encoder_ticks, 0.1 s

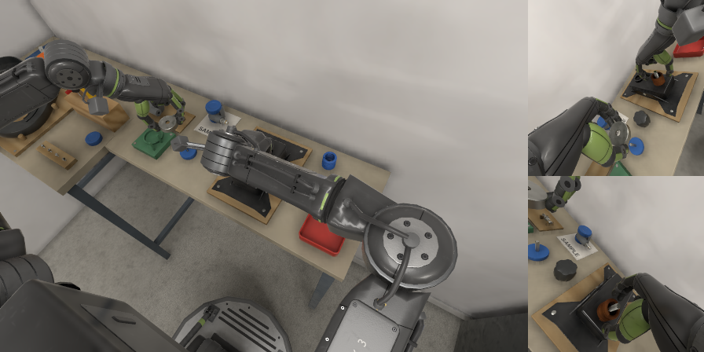R joints 103 8 -97 97 65 -75 80, 482 91 99, 0 0 -100, 97 25 0, 50, tips 15 13 125, 24 79 126, 6 78 125, -10 40 66, -21 39 59. L joints 125 74 -108 111 100 -64 7, 455 295 177, -1 0 -100, -86 51 0, 37, tips 15 -19 124, 24 -71 126, 6 -71 125, -11 -43 56, -22 -42 51. Torso joints 349. Base. Camera 200 -170 664, 41 32 -85, 50 -86 -8
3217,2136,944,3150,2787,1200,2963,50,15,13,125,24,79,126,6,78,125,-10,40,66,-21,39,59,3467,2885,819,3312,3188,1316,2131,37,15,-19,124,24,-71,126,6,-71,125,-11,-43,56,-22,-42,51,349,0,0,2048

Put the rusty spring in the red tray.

3209,2135,939,3152,2776,1204,2970,32,15,22,125,24,67,126,6,67,125,-10,40,66,-21,39,59,3468,2885,819,3313,3188,1316,2131,22,17,-44,118,22,-59,123,6,-58,121,-10,-43,56,-21,-41,51,349,0,0,2048
